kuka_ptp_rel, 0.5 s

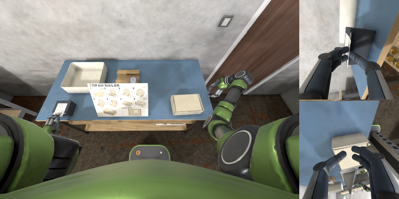R joints 38 26 79 33 -93 152, 533 -464 957, -21 35 -91, -98 -9 19, 12, tips 0 -15 145, 12 14 147, -12 14 147. L joints 80 21 55 41 -73 -91, 376 708 878, 98 1 -17, -17 -1 -98, 0, tips 0 8 146, 12 -8 148, -12 -9 147. Torso joints 699. Base. Head 0 62. Camera 97 1 1686, 47 0 -88, 0 -100 0

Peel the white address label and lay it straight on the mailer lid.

R: GRIP(11.8)
L: SET_thumb({thumb_x 0.0, thumb_y -5.4, thumb_z -3.0})
L: SET_index({index_x 0.0, index_y 3.0, index_z -2.0})
L: SET_middle({middle_x 0.0, middle_y 1.8, middle_z -2.4})
